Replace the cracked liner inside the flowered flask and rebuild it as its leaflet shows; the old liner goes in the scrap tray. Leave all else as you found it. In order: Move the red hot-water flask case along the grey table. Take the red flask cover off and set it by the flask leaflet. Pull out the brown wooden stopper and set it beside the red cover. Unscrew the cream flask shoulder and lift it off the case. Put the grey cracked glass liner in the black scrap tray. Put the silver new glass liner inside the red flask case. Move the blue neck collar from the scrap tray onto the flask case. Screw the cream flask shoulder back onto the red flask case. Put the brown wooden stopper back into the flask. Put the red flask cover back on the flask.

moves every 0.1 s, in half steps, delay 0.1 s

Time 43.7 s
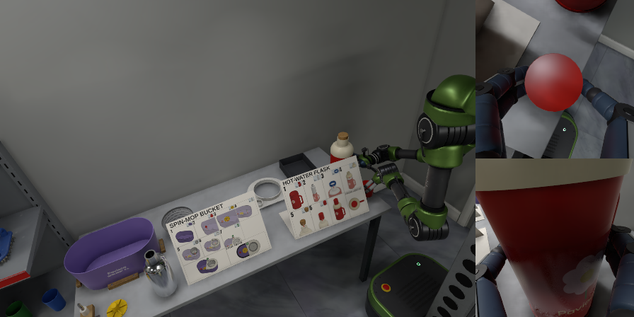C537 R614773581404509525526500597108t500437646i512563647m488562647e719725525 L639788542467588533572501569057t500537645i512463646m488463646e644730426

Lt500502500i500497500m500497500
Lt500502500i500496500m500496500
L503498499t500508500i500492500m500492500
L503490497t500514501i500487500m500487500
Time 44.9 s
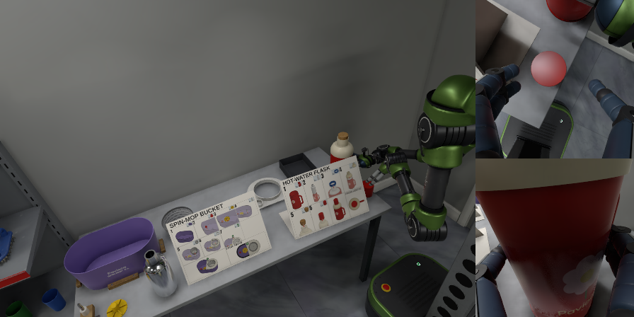C537 R614773581404509525526500597108t500438646i512563647m488562647e719725525 L645765542468589532571501570087t500553646i512449647m488449646e643731430

L495380567496492494500
L479384569496492494500
L466388570496492494500
L449394570496492494500
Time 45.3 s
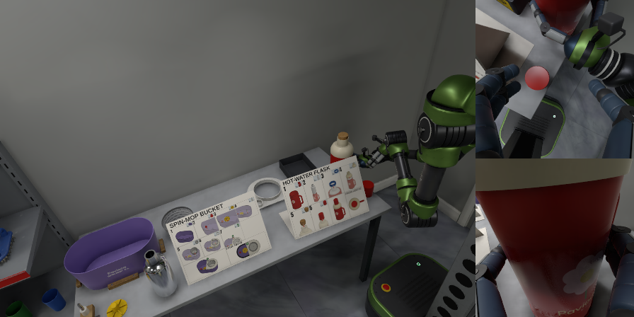C537 R614773581404509525526500597108t500437646i512563647m488562647e719725525 L643745553469591528568500574087t500553646i512449647m488449646e644732450

L434400571496492494500
L424406569495492496500
L419410569495492496500
L418412567495492496500
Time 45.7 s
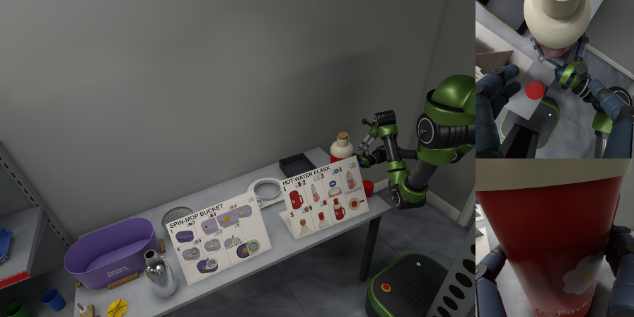C537 R614773581404509525526500597108t500437646i512563647m488562647e719725525 L634731564471592525565500576087t500553646i512449647m488449646e643729467

L421416566495492496500
L433430556497492497500
L449446542499494497500
L470468523
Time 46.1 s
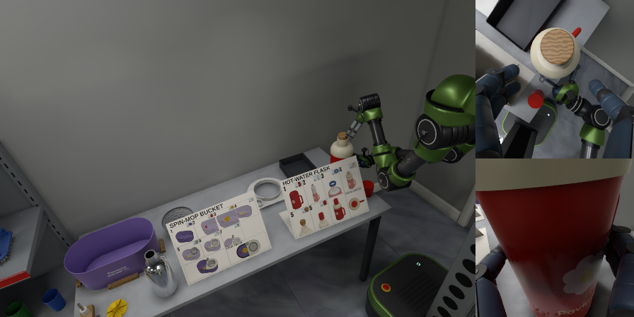C537 R614773581404509525526500597108t500437646i512562647m488562647e719726525 L621717575472594521561500579087t500553646i512449647m488449646e637722486

L486484509
L497494501500500500500
L500498500
hold
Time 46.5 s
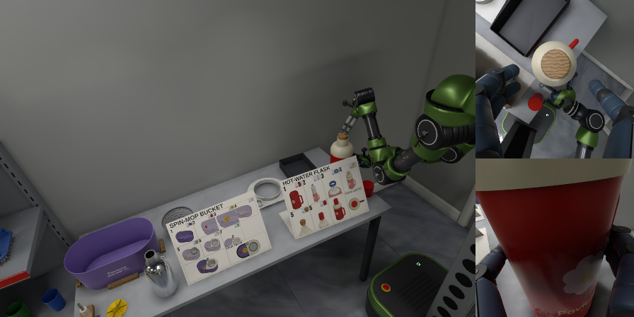C537 R614773581404509525526500597108t500437646i512563647m488562647e719726525 L617713578473594520560500580087t500553646i512449647m488449646e635719491

hold
Rt500540499i500469501m500469501 L494516504t500495500i500505500m500505500
L490534509
L485552511t500495500i500505500m500505500
L482560512t500495500i500505500m500505500
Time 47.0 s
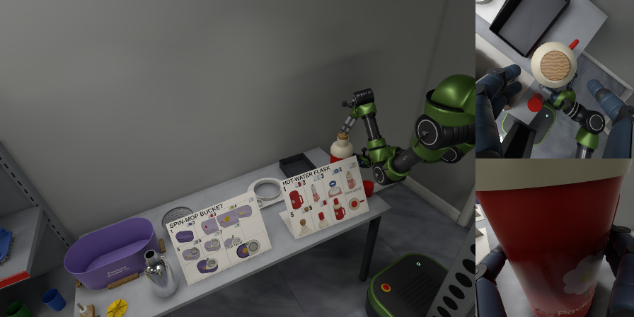C537 R614773581404509525526500597108t500438646i512563647m488563647e719726525 L616715579473594520560500580081t500550646i512452647m488452646e634720490

L482558512t500495500i500505500m500505500
L485550511t500495500i500505500m500505500
L491534507t500495500i500505500m500505500
Lt500495500i500505500m500505500
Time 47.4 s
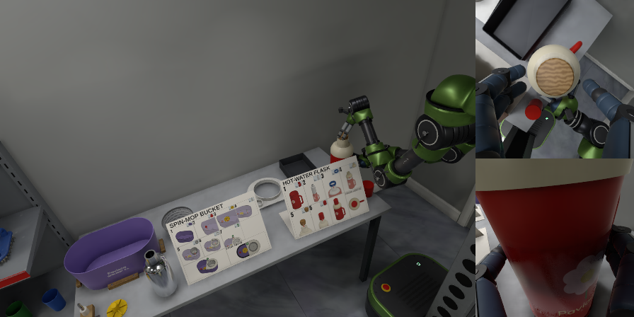C537 R614773581404509525526500597108t500438646i512563647m488563647e719726525 L613724581473594520560500580070t500544646i512457647m488457646e634721487

Lt500495500i500505500m500505500
L500500500t500495500i500505500m500505500
Lt500495500i500505500m500505500
Lt500495500i500505500m500505500
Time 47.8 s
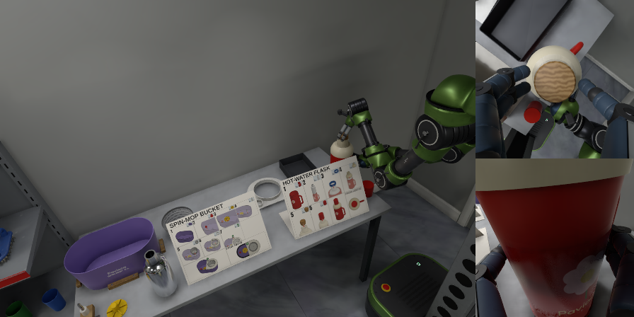C537 R614773581404509525526500597108t500438646i512563647m488563647e719726525 L613727582473594520560500580058t500538646i512463647m488463646e634722486

Lt500495500i500505500m500505500
Lt500495500i500505500m500505500
Lt500495500i500505500m500505500
Lt500501500i500505500m500505500
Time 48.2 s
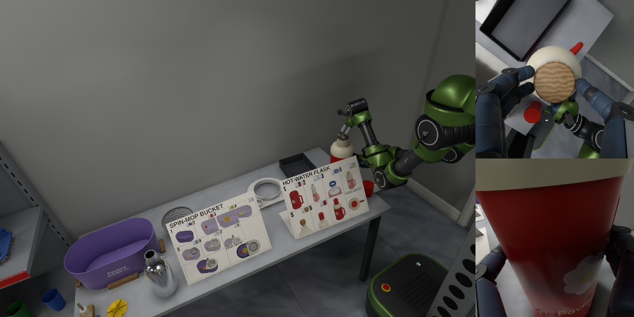C537 R614773581404509525526500597108t500438646i512563647m488563647e719726525 L613727582473594520560500580048t500533646i512468647m488468647e634722486

Lt500499500i500501500m500501500
Lt500485496i500510498m500509498
Lt500471490i500519494m500519494
Lt500463484i500527491m500527491
Lt500465485i500527491
Li500528491m500527491
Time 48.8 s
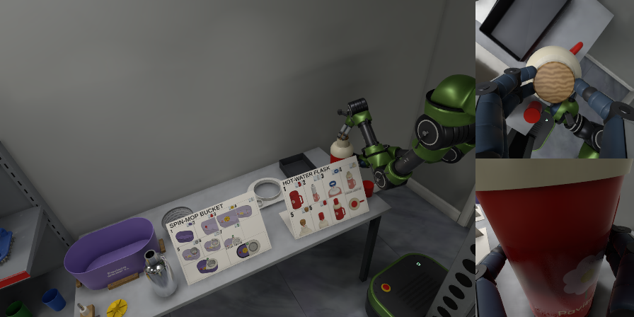C537 R614773581404509525525500597108t500438646i512563647m488563647e719726525 L613727582473594520560500580043t500530645i512470646m488471646e634722486

L501492498
L501482498
L501462498
L503444499
L520440488500502500500
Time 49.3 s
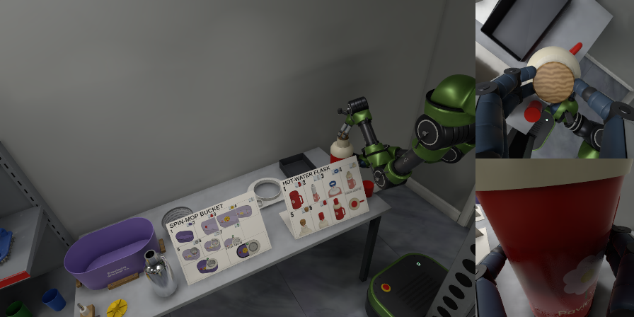C537 R614773581404509525525500597108t500438646i512563647m488563647e719725525 L613723582473594520560500580042t500530644i512470646m488471646e634721489

L553446469500504500500
L583468447498506499500
L602492432498508499500
L598524425498508499500
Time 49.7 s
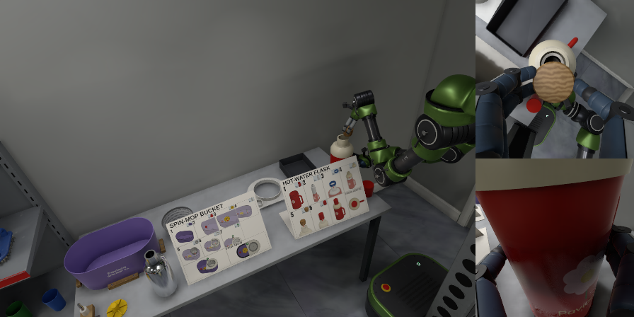C537 R614773581404509525525500597108t500438646i512563647m488563647e719726525 L622715576473594521562500579042t500530644i512470646m488471646e638722487

L581554420498510499500
L557582421496510499500
L534602425496510499500
L519614430496508499500
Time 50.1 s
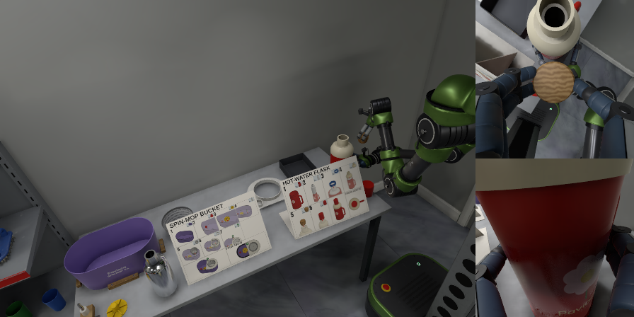C537 R614773581404509525525500597108t500438646i512563647m488563647e719725525 L635725563474594521566501575042t500530644i512470646m488471646e642729470

L512620432498508499500
L509620433498508499500
L507620432498508499500
L508620436498508499500
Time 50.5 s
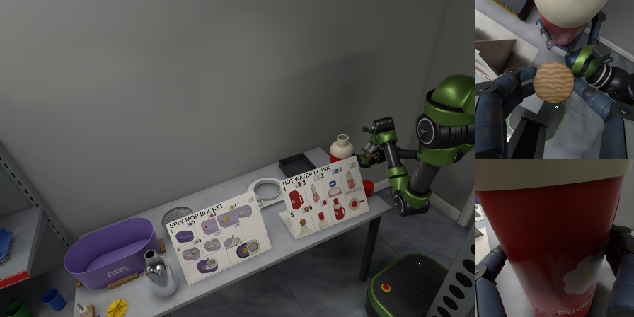C537 R614773581404509525525500597108t500438646i512563647m488563647e719725525 L637742553476595521569502572042t500530644i512470646m488470646e643732454

L507622445
L505614459500504500500
L503602475
L502578490500502500500
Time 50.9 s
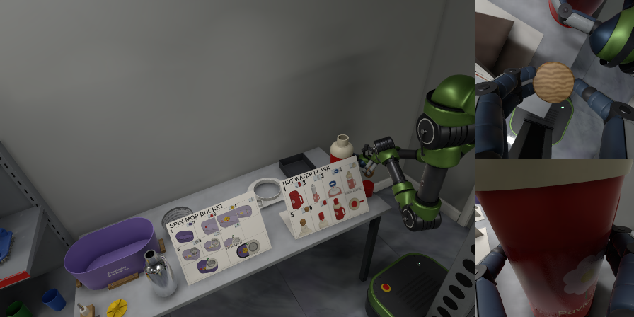C537 R614773581404509525525500597108t500438646i512563647m488563647e719725525 L638763544477595521572502569042t500530644i512470646m488470646e645732437

L501554496
L501532498
hold
hold
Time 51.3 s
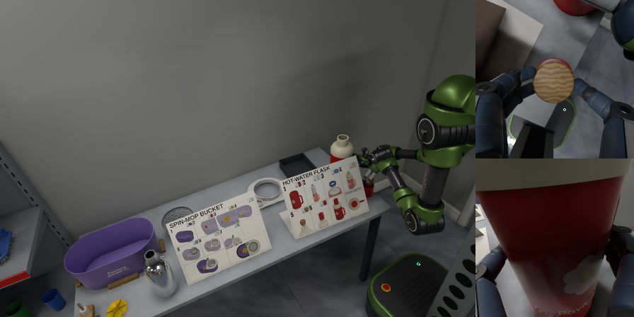C537 R614773581404509525525500597108t500438646i512563647m488563647e719725525 L638774543477595521572502569042t500530644i512470646m488470646e645732433

hold
hold
L500500500500498500500t500483495i500515496m500515496
Lt500499500i500501500m500501500
Lt500501500i500499500m500499500
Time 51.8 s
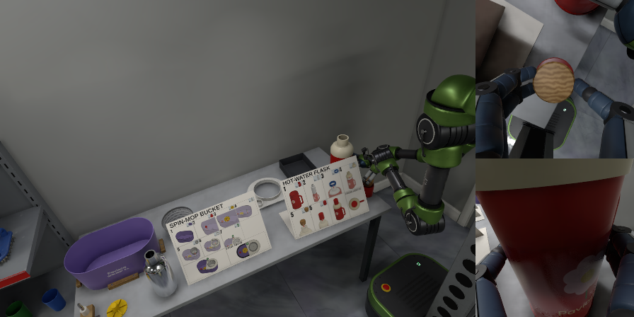C537 R614773581404509525525500597108t500438646i512563647m488563647e719725525 L638774542477595521572502569043t500530644i512470646m488470646e645732433

Lt500502500i500497500m500497500
Lt500503500i500497500m500497500
L501498498t500508500i500492500m500492500
L503488497t500517501i500485500m500484500
L507476494499502502500t500521501i500480500m500479500
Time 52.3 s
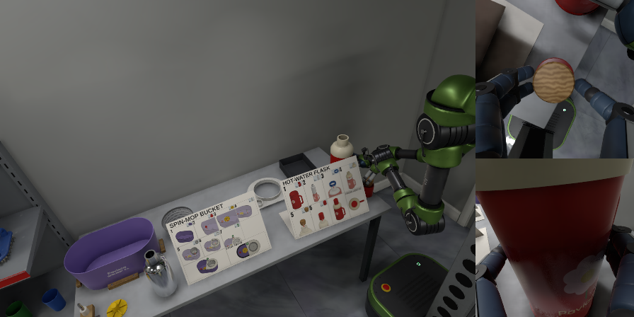C537 R614773581404509525525500597108t500438646i512563647m488563647e719725525 L638774542477595521572502569056t500537645i512463647m488464646e645732433

L513452490m500484500
L518428488502504501500
L525402501506510500500
L527388519512520503500
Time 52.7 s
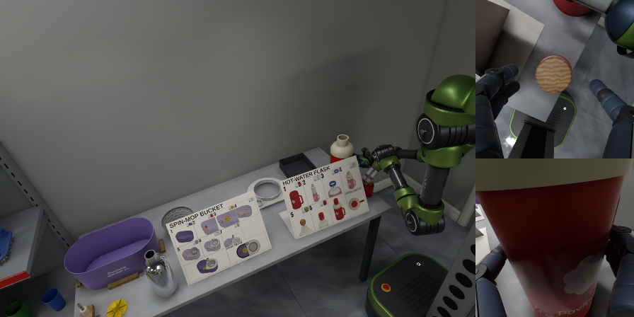C537 R614773581404509525525500597108t500438646i512563647m488563647e719725525 L640768541476595521573503569091t500555646i512447647m488447647e645732433

L529388541516530504500
L526394555520536504500
L522400564522540504500
L517404567524542505500
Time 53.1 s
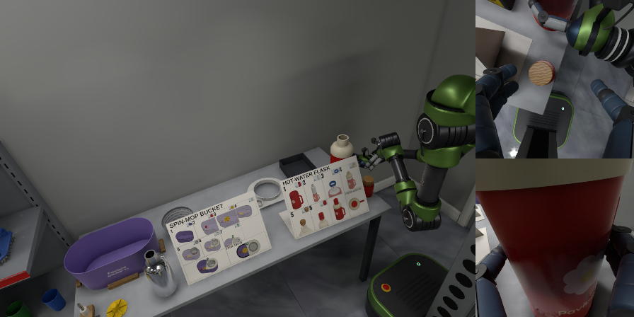C537 R614773581404509525525500597108t500438646i512563647m488563647e719725525 L644749547479592532582499557093t500556646i512446647m488446647e644732439

L506412562524542505500
L493422555524540505500
L475432548524540505500
L460444542524540505500
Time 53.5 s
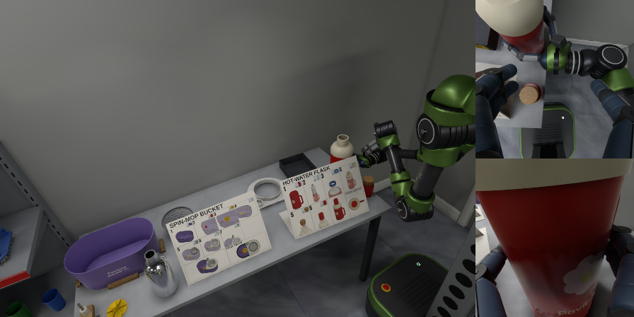C537 R614773581404509525525500597108t500438646i512563647m488563647e719725525 L646734558486586549593495535093t500556646i512446647m488446647e644732451

L441456537524542505500
L426468529524542505500
L408478522524540505500
L393488516524540505500
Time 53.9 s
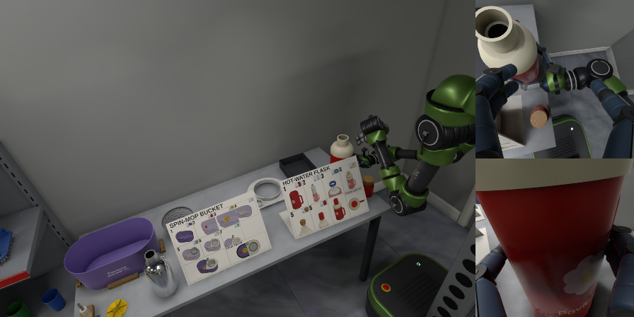C537 R614773581404509525525500597108t500438646i512563647m488563647e719725525 L638726565497578563599495511093t500556646i512446647m488446647e640731459

L383496512522540504500
L382498510522540504500
L398498508519534505500
L421500505516524504500
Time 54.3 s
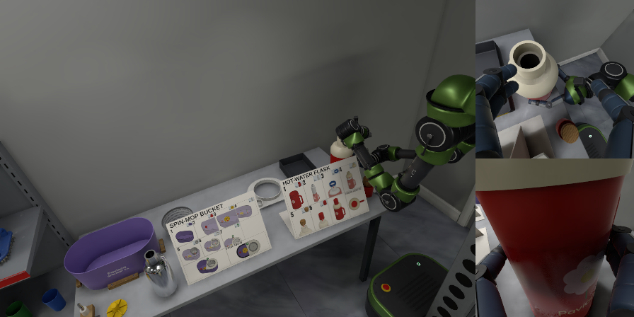C537 R614773581404509525525500597108t500438646i512563647m488563647e719725525 L617724568514568572599498484093t500556646i512446647m488446647e630728467

L454500503507514503500
L478500502504506501500
hold
hold
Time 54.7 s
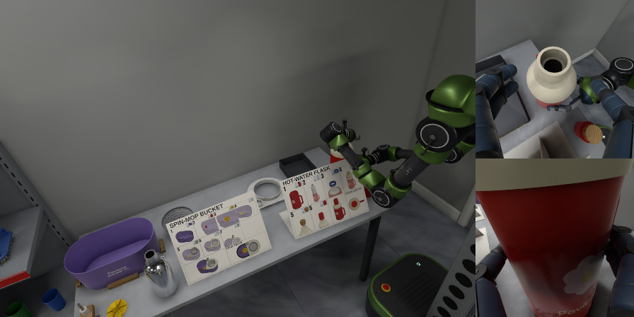C537 R614773581404509525525500597108t500438646i512563647m488563647e719725525 L609724569519564574597500475093t500556646i512446647m488446647e626727469

hold
L505512515500502500500t500496500i500504500m500504500
L508526529500506500500t500495500i500505500m500505500
L511538543498508499500i500505500m500505500
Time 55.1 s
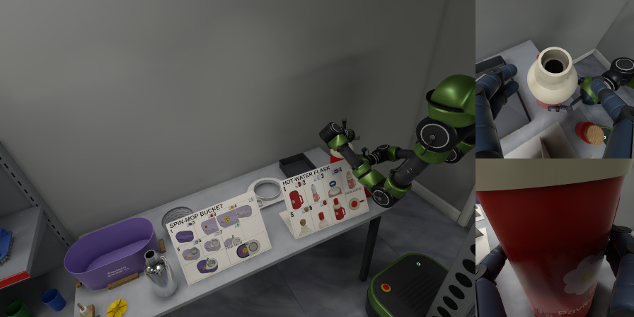C537 R614773581404509525525500597108t500438646i512563647m488563647e719725525 L609725570520564574597500475090t500554646i512447647m488447647e626727469

L513544550497510501500t500495500i500505500m500505500
L513542548499510502500t500495500i500505500m500505500
L513536544500508500500t500495500i500505500m500505500
L509524527t500495500i500505500m500505500
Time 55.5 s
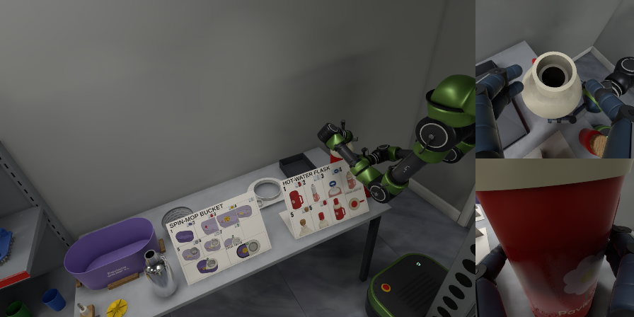C537 R614773581404509525525500597108t500438646i512563647m488563647e719725525 L611732578524564573595500469078t500548646i512453647m488453646e625725474

L506512513500502500500t500495500i500505500m500505500
Rt500541499m500469501 Lt500495500i500505500m500505500
Lt500495500i500505500m500505500
Lt500495500i500505500m500505500
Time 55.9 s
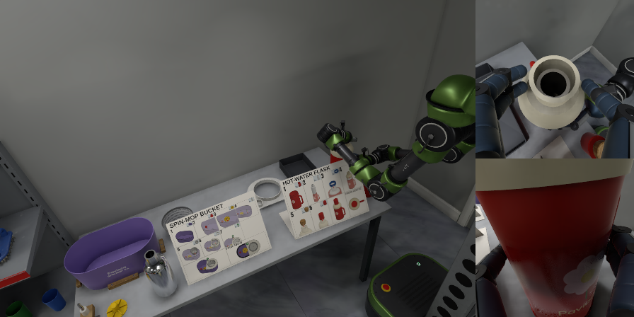C537 R614773581404509525525500597108t500438646i512563647m488563647e719725525 L612734580525564572595500468065t500542646i512459647m488459646e625725476

Lt500495500i500505500m500505500
Lt500495500i500505500m500505500
Lt500495500i500505500m500505500
Lt500495500i500505500m500505500
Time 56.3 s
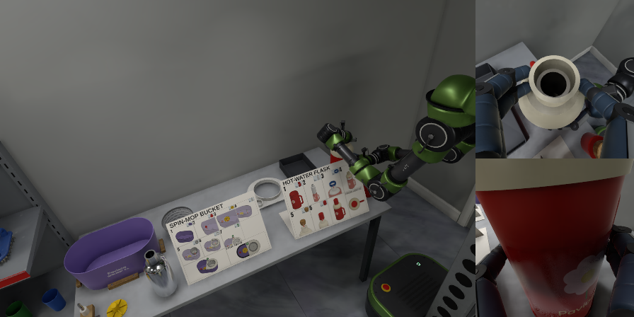C537 R614773581404509525525500597108t500438646i512563647m488563647e719725525 L612734580525564572595500468055t500536646i512464647m488464647e625725476

Lt500498500i500499500m500501500
Lt500487497i500510498m500510498
Lt500474492i500520496m500520496
R503506499 L500500500500494500500t500465486i500529492m500528492
R503504497501502498500 L503498499500482500500
R503502497501504498500 L504498500500462500500t500466487i500530492m500529492
R503498497501508498500 L507500498500438500500
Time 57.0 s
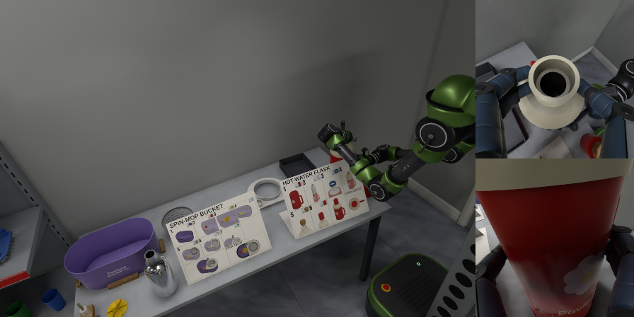C537 R614773581404510526526500597108t500438646i512563647m488563647e720726524 L612735581521565573596500473049t500532644i512465646m488466646e627726473

R503498497501510498500 L509500499500418500500
R504498495500512500500 L510500497500406500500
R504498495500512500500 L511500500500402500500
R503498497500512500500 L510500502502402501500
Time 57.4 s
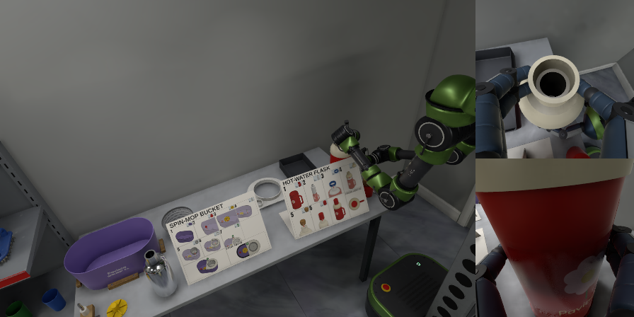C537 R614772581405510529529500596108t500438646i512563647m488563647e721727523 L612734581491565575599501511049t500532644i512465647m488466646e635730464

R503498497500512500500 L509500504502404501500
R503498497502512501500 L507500503502406501500
R505498498502512501500 L507500505502406501500
R504498500500512500500 L506500507502404501500
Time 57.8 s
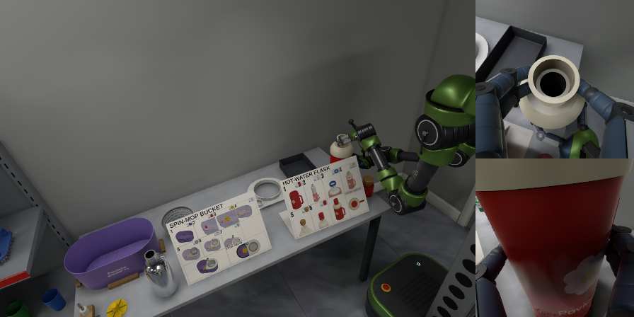C537 R614772581407510535535500594108t500438646i512563647m488563647e723728519 L613734581449566555574501567049t500532644i512465647m488466646e642731461

R504498500500512500500 L505500508504404501500
R504500500500512500500 L505500508501404503500
R504500500500512500500 L504500506501414503500
R503498499500510500500 L502500505501430503500
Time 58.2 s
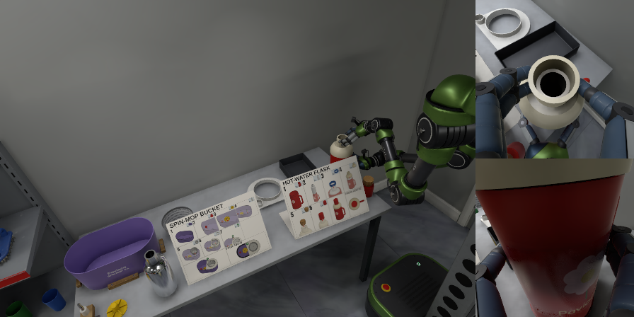C537 R614772581409511540540500591108t500438646i512563647m488563647e724729516 L613734582427565521528501596049t500532644i512465647m488466646e646727475

L501498503502454501500
R502498501 L500498500502476501500
hold
hold
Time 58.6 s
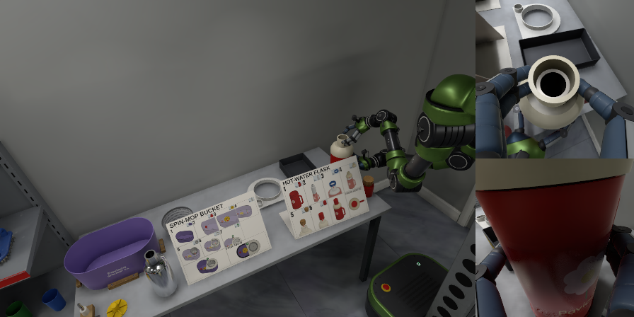C537 R614772581410511543543499590108t500438646i512563647m488563647e725729515 L614734582424565502503500600049t500532644i512465647m488466646e648725481

hold
L500500496500502500500t500474492i500523494m500522494
L500500496500504500500t500491498i500508499m500508499
L498500495500506500500t500501500i500499500m500499500
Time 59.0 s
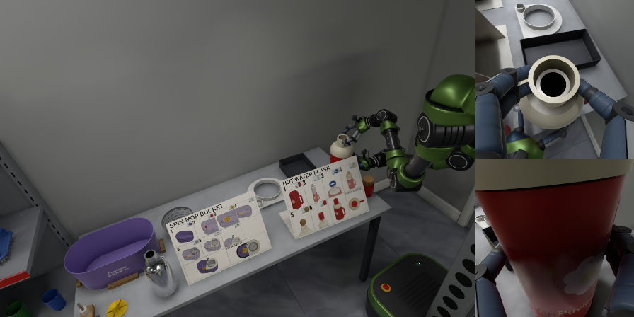C537 R614772581410511543543499590108t500438646i512563647m488563647e725729515 L614734582424565502502500600050t500533644i512465647m488466646e648724482

R503498499499500502500 L497500497500508500500t500502500i500498500m500498500
R503498499500498500500 L498500495500518500500t500502500i500496500m500496500
R502498501500494500500 L498500495500532500500t500502500i500495500m500495500
R502498501500488500500 L497500490500560500500t500506500i500495500m500494500
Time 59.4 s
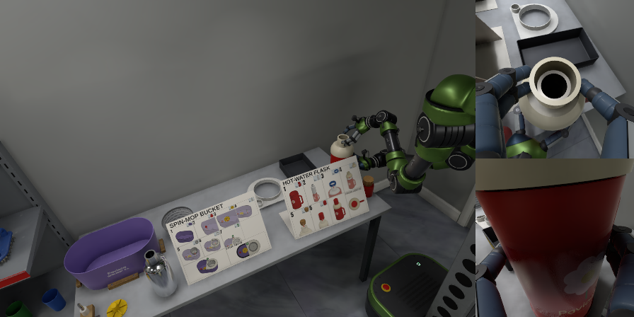C537 R614773581410511543543500590108t500438646i512563647m488563647e725729515 L613734582424565507509500600056t500537644i512463647m488463646e647725480

R502498501500482500500 L496500488500586500500t500506501m500496500
R502498501500478500500 L493500484500602500500
R500498500500476500500 L492496486502608501500t500502501
R501498503500476500500 L494496489503610499500
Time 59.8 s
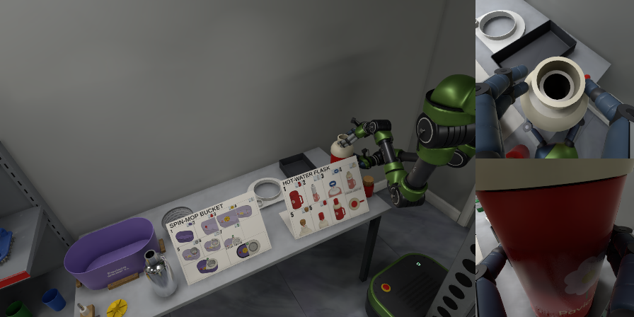C537 R615772581406510532532500595108t500439646i512564647m488564647e722727521 L613735581439566544560502580067t500543645i512459647m488459646e643731462

R501498503500476500500 L492494493504614500500t500499500
R501498503500476500500 L493494495504618500500
R501498503500474500500 L492492499505626498500
R501498503500472500500 L490492498503630497500
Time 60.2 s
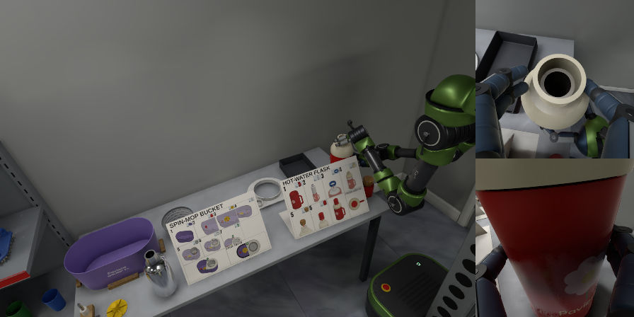C537 R615772581402510518518500598108t500439646i512564647m488564647e718724529 L612735581480565573597502525066t500542645i512459647m488459646e637730461

R501498503500476500500 L488490498503612497500
R502498501500482500500 L491492496501586498500
R501498498 L495494496501552498500
hold
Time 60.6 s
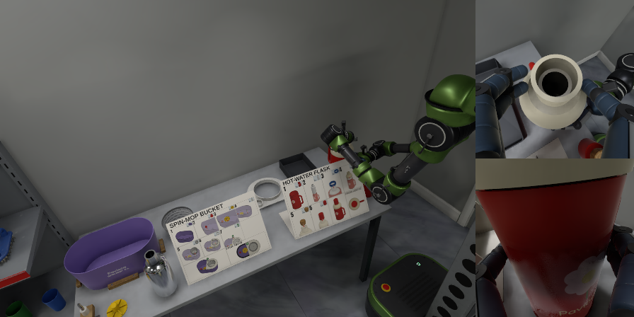C537 R614772582401510508508500600108t500439646i512564647m488564647e714720535 L611735581520564574597501474066t500542645i512459647m488459646e627726472

hold
hold
R501498496500498500500
hold
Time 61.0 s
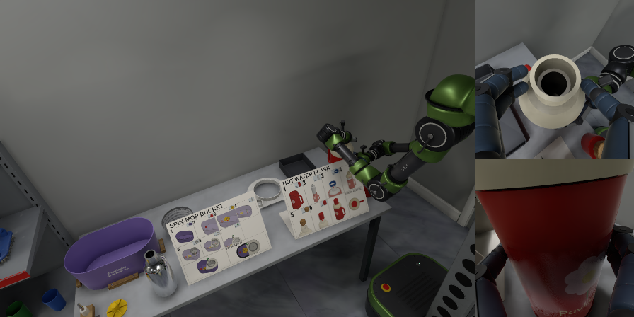C537 R614772582401510506506500600108t500439646i512564647m488564647e713719537 L612734580525564573595500468066t500542645i512459647m488459646e625725476

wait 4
R503498497
hold
R504496495
hold
hold
